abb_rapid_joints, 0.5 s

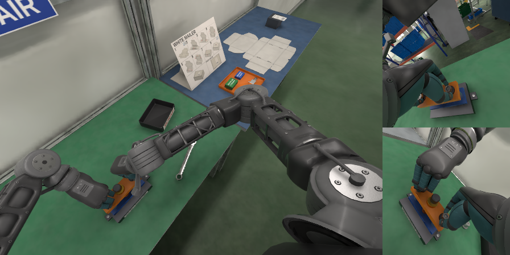R joints 64 42 -80 119 40 -68 54, 484 -54 119, 0 0 -100, 90 43 0, 9, tips 17 30 124, 16 63 125, 7 45 63, -10 43 56. L joints 77 19 -86 71 113 -98 -111, 484 54 120, 0 -1 -100, 96 28 0, 11, tips 15 -28 124, 15 -64 126, 7 -44 74, -10 -40 65. Torso joints 400. Base. Camera 204 -55 702, 35 -43 -83, -78 -63 0
T_ROB_R: MoveAbsJ [64.1,42.3,-80.5,118.9,40.4,-68.4,54.4], vmax, fine, tool0;
T_ROB_R: g_MoveTo 9.3;
T_ROB_R: Set_thumb [16.7,29.7,124.4];
T_ROB_R: Set_index [16.0,62.7,125.1];
T_ROB_R: Set_middle [6.6,45.3,62.8];
T_ROB_R: Set_ring [-10.0,42.7,55.7];
T_ROB_L: MoveAbsJ [76.6,19.4,-86.4,70.9,113.2,-98.5,-111.2], vmax, fine, tool0;
T_ROB_L: g_MoveTo 10.8;
T_ROB_L: Set_thumb [14.8,-28.4,124.5];
T_ROB_L: Set_index [15.4,-64.5,125.5];
T_ROB_L: Set_middle [6.6,-43.7,74.0];
T_ROB_L: Set_ring [-9.8,-40.1,65.5];
Set_torso [399.8];
Set_base [0.0,0.0,0.0];

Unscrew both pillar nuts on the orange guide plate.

T_ROB_R: MoveAbsJ [61.7,34.7,-79.4,118.0,30.2,-89.4,80.4], vmax, fine, tool0;
T_ROB_R: g_MoveTo 8.7;
T_ROB_R: Set_thumb [16.8,30.2,124.5];
T_ROB_R: Set_index [16.0,61.7,124.8];
T_ROB_R: Set_middle [6.5,44.5,63.3];
T_ROB_R: Set_ring [-10.0,42.8,55.6];
T_ROB_L: MoveAbsJ [81.4,11.9,-94.5,65.8,111.1,-107.4,-134.4], vmax, fine, tool0;
T_ROB_L: g_MoveTo 10.5;
T_ROB_L: Set_thumb [14.8,-28.5,124.5];
T_ROB_L: Set_index [15.3,-64.4,125.5];
T_ROB_L: Set_middle [6.5,-43.5,73.3];
T_ROB_L: Set_ring [-9.8,-40.1,65.6];
Set_torso [401.2];
Set_base [0.0,0.1,0.0];
